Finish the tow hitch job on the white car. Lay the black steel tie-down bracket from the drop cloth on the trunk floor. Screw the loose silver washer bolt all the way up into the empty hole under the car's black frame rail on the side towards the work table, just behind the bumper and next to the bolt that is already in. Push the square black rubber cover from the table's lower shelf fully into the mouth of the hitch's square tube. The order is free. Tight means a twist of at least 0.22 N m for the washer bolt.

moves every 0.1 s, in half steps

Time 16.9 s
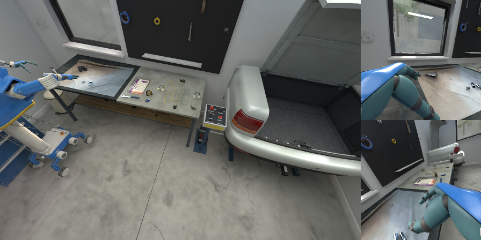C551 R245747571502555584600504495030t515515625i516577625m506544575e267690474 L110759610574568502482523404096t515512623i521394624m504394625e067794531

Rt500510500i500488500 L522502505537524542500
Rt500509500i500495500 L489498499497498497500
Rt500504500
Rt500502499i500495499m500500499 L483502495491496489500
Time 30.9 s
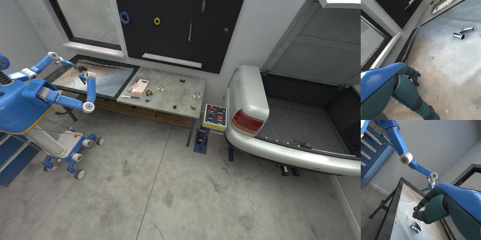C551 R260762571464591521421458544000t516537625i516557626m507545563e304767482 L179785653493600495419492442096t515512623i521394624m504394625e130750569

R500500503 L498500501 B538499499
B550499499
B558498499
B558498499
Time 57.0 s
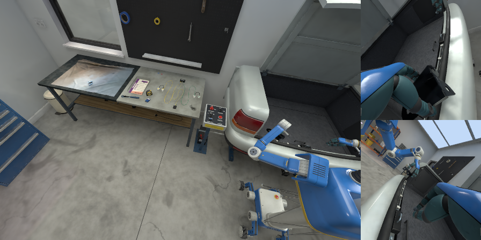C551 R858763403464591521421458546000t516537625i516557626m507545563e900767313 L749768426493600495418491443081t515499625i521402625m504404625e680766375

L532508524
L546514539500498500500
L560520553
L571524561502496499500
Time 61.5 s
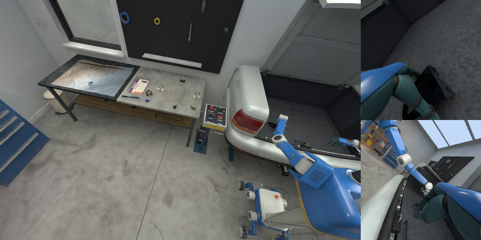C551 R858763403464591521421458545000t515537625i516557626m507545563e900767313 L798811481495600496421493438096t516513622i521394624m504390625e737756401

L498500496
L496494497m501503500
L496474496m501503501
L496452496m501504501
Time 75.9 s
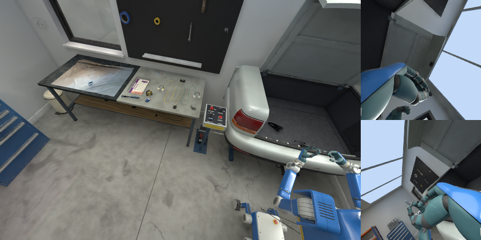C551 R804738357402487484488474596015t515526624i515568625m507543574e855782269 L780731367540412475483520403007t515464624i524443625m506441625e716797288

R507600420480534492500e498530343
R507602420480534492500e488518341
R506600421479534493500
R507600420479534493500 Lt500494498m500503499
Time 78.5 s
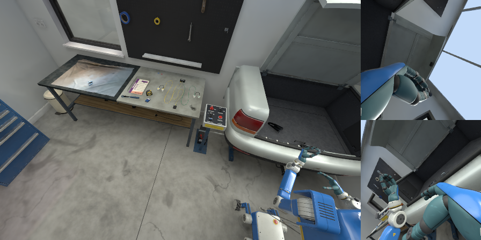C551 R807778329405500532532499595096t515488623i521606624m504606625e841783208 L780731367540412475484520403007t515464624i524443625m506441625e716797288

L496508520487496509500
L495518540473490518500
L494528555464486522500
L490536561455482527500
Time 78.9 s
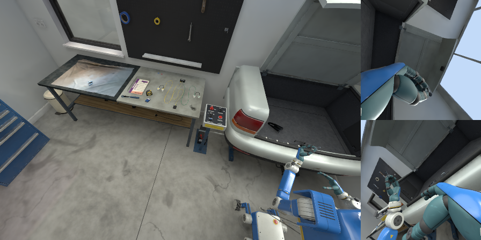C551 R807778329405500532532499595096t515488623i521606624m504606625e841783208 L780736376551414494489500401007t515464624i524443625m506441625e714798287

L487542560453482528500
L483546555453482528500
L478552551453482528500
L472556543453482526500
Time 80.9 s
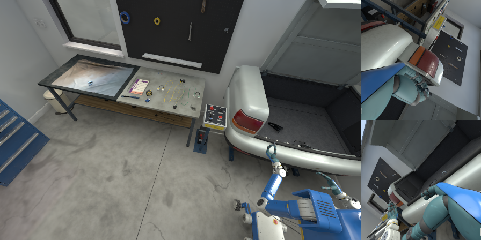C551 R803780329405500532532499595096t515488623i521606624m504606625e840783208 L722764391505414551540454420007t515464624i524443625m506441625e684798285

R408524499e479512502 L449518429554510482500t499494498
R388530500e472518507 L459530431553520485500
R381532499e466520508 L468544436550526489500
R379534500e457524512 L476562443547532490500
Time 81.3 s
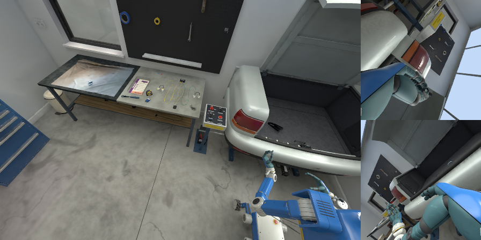C551 R783786329405500532532499595096t515488623i521606624m504606625e834787209 L715771377501402520525481405007t514464624i524443625m506441625e673796285

R381534499e451524513 L482568451541534493500
R386534499e445524514 L488560463533528495500
R392530498498500501500e442522513 L494542474523520497500
R414524498 L497520486
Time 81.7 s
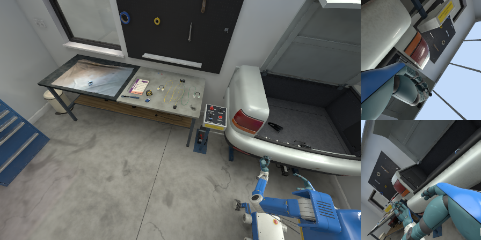C551 R762792329405499533533500595096t515488623i521606624m504606625e824791212 L713782370500400501508499400007t514464624i524443625m506441625e671794290

R441516498
R470508499
R490502498 Lt501493498
hold
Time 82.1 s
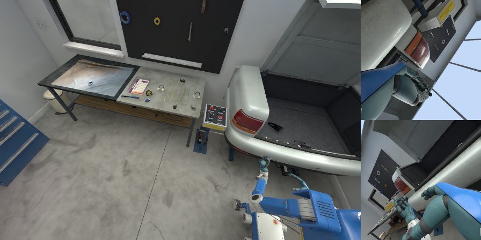C551 R756794329405500533533500595096t515488623i521606624m504606625e820793213 L713782369500400500508500400007t515464624i524443625m506441625e671794290

hold
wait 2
R503498496
hold
hold
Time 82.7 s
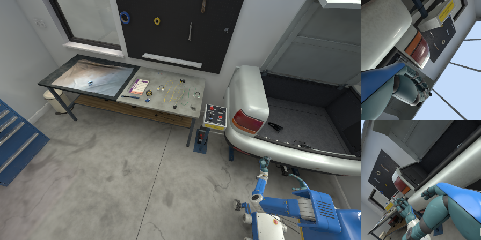C551 R756794329405500532532500595096t515488623i521606624m504606625e820792213 L713782369500400500508500400007t515464624i524443625m506441625e671794290

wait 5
R502498499 L499500498
R502504499e500506500 L499504498e500508500
R501512497e500514500 L501512497e500514500
R499520498e500524500 L501518497e500524500
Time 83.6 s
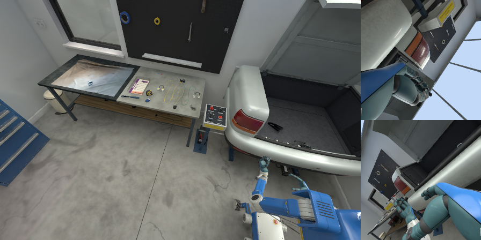C551 R756795329405500533533500595096t515488623i521606624m504606625e820794213 L713783369500400500508500400007t515464624i524443625m506441625e671795290

R499526498e500530500 L501526497e500530500
R501532497e500538500 L499532498e500538500
R501540497e499544498 L500540500e500544500
R501548497e500548500 L500546500e503548501
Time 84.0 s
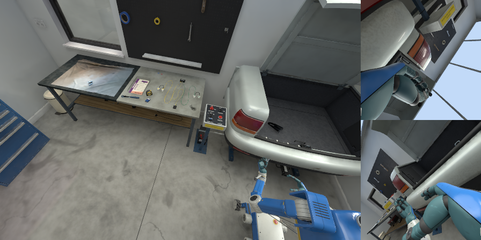C551 R756802329405500533533500595096t515488623i521606624m504606625e820800212 L713790369500400500508500400007t515464624i524443625m506441625e671801290

R500554500e504548503 L501552497e505550502
R500554500e504548503 L501554497e505548502
R501552497e503548501 L501550497e503548501
R501550497e502548499 L502548499e501550502
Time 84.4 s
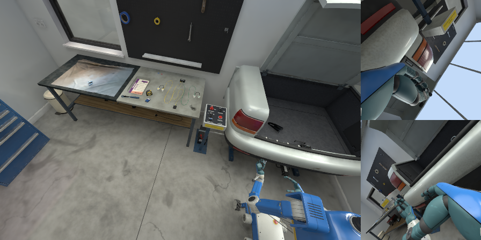C551 R756812329405500532532500595096t515488623i521606624m504606625e820809213 L713800369500400500508500400007t515464624i524443625m506441625e672811290

R501548497e502548499 L501544497e500548500
R499546498e500548500 L499544498e500548500
R501546497e500548500 L499544498e500548500
R501546497e500548500 L499546498e500548500
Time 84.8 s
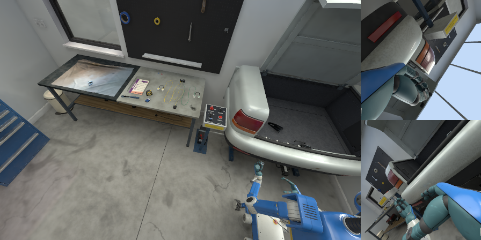C551 R756821329405500532532500595096t515488623i521606624m504606625e820818213 L713809369500400500508500400007t515464624i524443625m506441625e672820290

R502544499e500548500 L501544497e500548500
R500546500e501548502 L502546499e501548502
R500544500e500548500 L502544499e500548500
R499544498e500548500 L500544500e500548500
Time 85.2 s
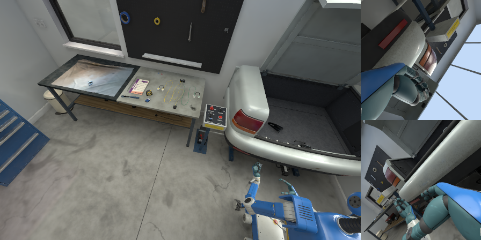C551 R756831329405500532532500595096t515488623i521606624m504606625e820827213 L713819369500400500508500400007t515464624i524443625m506441625e672829290

R501544497e502548499 L499544498e500548500
R501546497e502548499 L499544498e500548500
R501546497e500548500 L501544497e500548500
R499544498e500548500 L501542497e500548500
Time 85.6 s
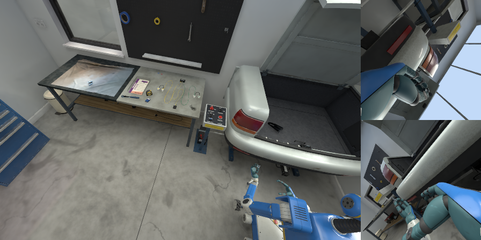C551 R756839329405500532532500595096t515488623i521606624m504606625e820836213 L713828369500400500508500400007t515464624i524443625m506441625e672838290

R499546498e500548500 L499546498e500548500
R499546498e500548500 L499546498e500548500
R502544499e500548500 L500544500e500548500
R502542499e500548500 L502542499e500548500
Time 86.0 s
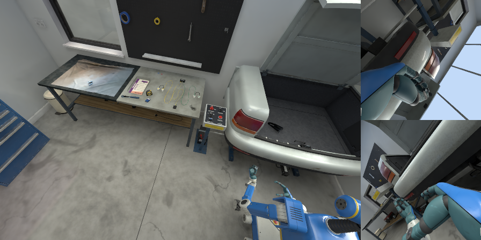C551 R756848329405500532532500595096t515488623i521606624m504606625e820845213 L713837369500400500508500400007t515464624i524443625m506441625e672847290

R502546499e500548500 L502544499e501548502
R499546498e500548500 L501544497e500548500
R499546498e500548500 L499544498e500548500
R499544498e500548500 L499546498e500548500
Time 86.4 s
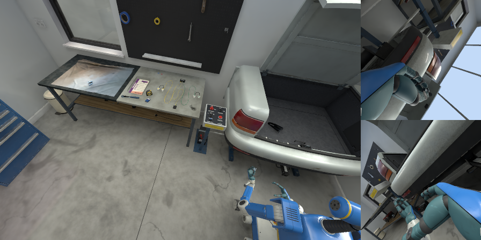C551 R756857329405500532532500595096t515488623i521606624m504606625e820854213 L713845369500400500508500400007t515464624i524443625m506441625e672856290

R500544500e500548500 L499544498e500548500
R500546500e500548500 L502544499e500548500
R502546499e500548500 L500544500e500548500
R501546497e500548500 L500546500e500548500
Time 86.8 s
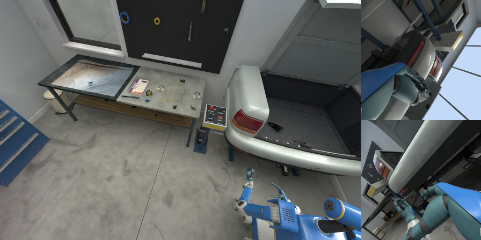C551 R756866329405500533533500595096t515488623i521606624m504606625e820863213 L713854369500400500508500400007t515464624i524443625m506441625e672865290

R501546497e500548500 L499544498e500548500
R499546498e500548500 L501544497e500548500
R499544498e500548500 L501544497e500548500
R500548500e501548502 L500548500e501548502
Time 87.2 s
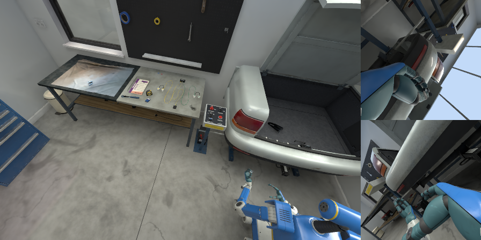C551 R756875329405500532532500595096t515488623i521606624m504606625e820872213 L713864369500400500508500400007t515464624i524443625m506441625e672874290

R500544500e501548502 L500544500e501548502
R502546499e500548500 L499544498e500548500
R501544497e500548500 L501544497e499548498
R501546497e500548500 L499544498e500548500
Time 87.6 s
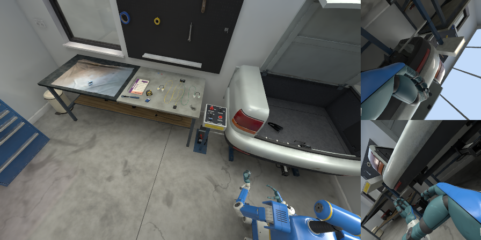C551 R757884329405500532532500595096t515488623i521606624m504606625e820881213 L713873369500400500508500400007t515464624i524443625m506441625e672883290

R499542498e500548500 L500542500e498548501
R500536500e497548499 L500536500e496546500
R500528500e495544498 L502528499e495542498
R500522500e496532497 L501520497e496532497
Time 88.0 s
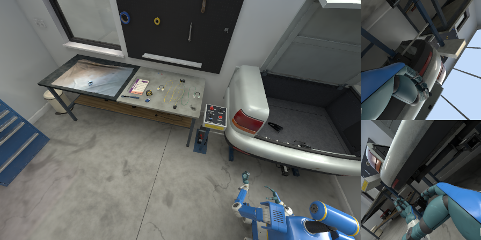C551 R756892329405500533533500595096t515488623i521606624m504606625e820890213 L713880369500400500508500400007t515464624i524443625m506441625e672892290

R499512498e497518499 L499512498i499504498m500502499e499518498
R499506498
hold
Lt501491497i499506498m500504499
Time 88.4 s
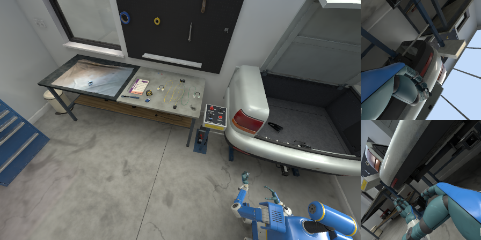C551 R756894329405500533533500595096t515488623i521606624m504606625e820892212 L713882369500400500508500400007t515464624i524443625m506441625e671894290

Lt502489497i499507498m500505499
hold
Lt501490497
Lt500492497i498505498m499504498
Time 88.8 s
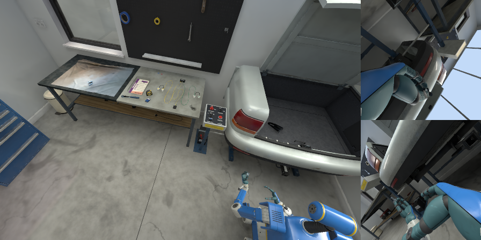C551 R756894329405500533533500595096t515488623i521606624m504606625e820892212 L713882369500400500508500400006t516463624i525444625m507441626e671894290

L502500499t500495499i498504499m500502499
R500508500e500512500 L502508499t500496499i499503499m500501499e501512502
R500524500e500528500 L500524500t500497499i499502499e500528500
R500542500e500542500 L499540498t500498500e500542500
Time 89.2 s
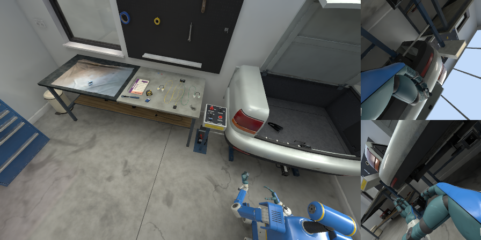C551 R756896329405500533533500595096t515488623i521606624m504606625e820894213 L713884369500400500508500400007t515464624i524443625m506441625e672896290

R502546499e502546499 L499546498t500499500i500501500m500501500e500546500
R502540499e500544500 L501540497t500497499i500502500e498544501
R502524499e500530500 L500524500t500498499i500501500e498530501
L500506500
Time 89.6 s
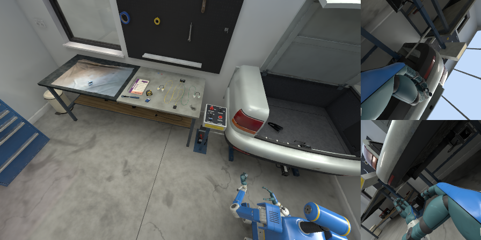C551 R757904329405500533533500595096t515488623i521606624m504606625e820902213 L713892369500400500508500400008t515465624i524443626m506441626e671904290

R499498498 Lt500499500
hold
hold
hold
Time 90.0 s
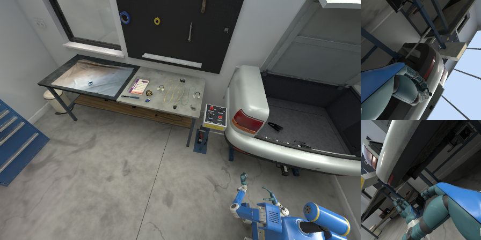C551 R756904329405500533533500595096t515488623i521606624m504606625e820902212 L713892369500400500508500400008t515465624i524443625m506441625e671904290

hold
hold
Lt500499500
hold
Lm500500499
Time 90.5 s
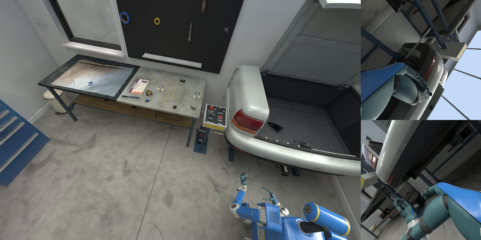C551 R756904329405500533533500595096t515488623i521606624m504606625e820902212 L713892369500400500508500400009t515465625i524443625m506441625e671904290

Li499500500
hold
Lm500500501
hold
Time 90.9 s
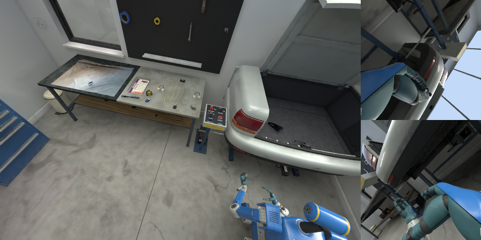C551 R756904329405500533533500595096t515488623i521606624m504606625e820902212 L713892369500400500508500400009t515465625i524442626m506440625e671904290

hold
hold
Lm500501499
hold
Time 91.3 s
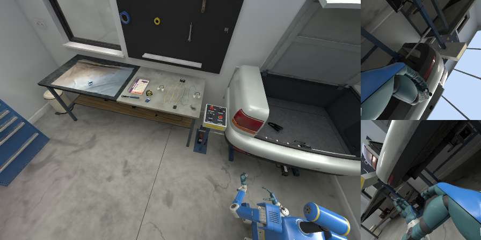C551 R756904329405500533533500595096t515488623i521606624m504606625e820902212 L713892369500400500508500400009t515465625i524442626m506441625e671904290

hold
hold
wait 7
Li500501500
hold
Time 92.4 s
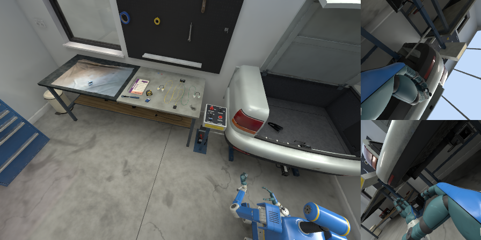C551 R756904329405500533533500595096t515488623i521606624m504606625e820902212 L713892369500400500508500400009t515465625i524442626m506441625e671904290

hold
hold
hold
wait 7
B506500500
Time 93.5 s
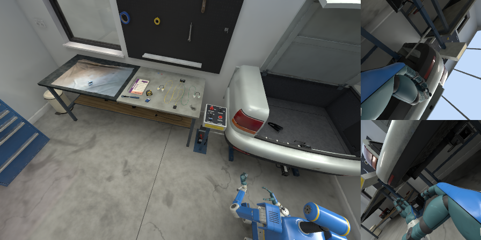C551 R756904329405500533533500595096t515488623i521606624m504606625e820902212 L713892369500400500508500400009t515465625i524443626m506441625e671904290

B517501500
B530502500
B541502500
B550503500
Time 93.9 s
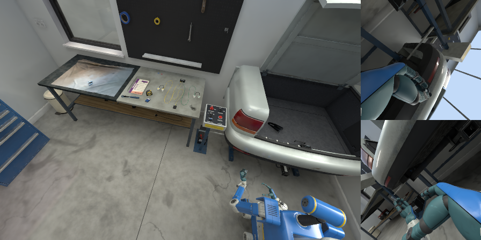C551 R759904342405500533533500595096t515488623i521606624m504606625e821902223 L715892382500400500508500400009t515465625i524443626m506441625e673904300

B558503500
B564503500
B568503500
B568504500
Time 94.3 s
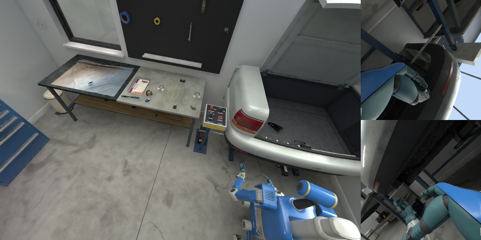C551 R763904368405500533533500595096t515488623i521606624m504606625e826902248 L719892409500400500508500400009t515465625i524443626m506441625e677904326

B568504500
B564504501
B558503501
B551502500
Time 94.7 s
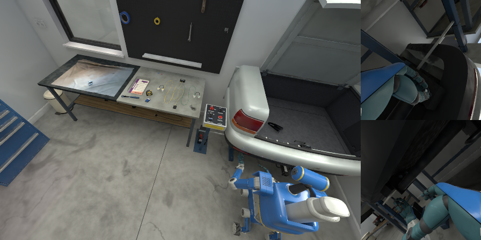C551 R767904394405500532532501595096t515488623i521606624m504606625e830902275 L723892434500400500508500400009t515465625i524443626m506441625e681904352

B540502500
B530502500
B517501500
hold
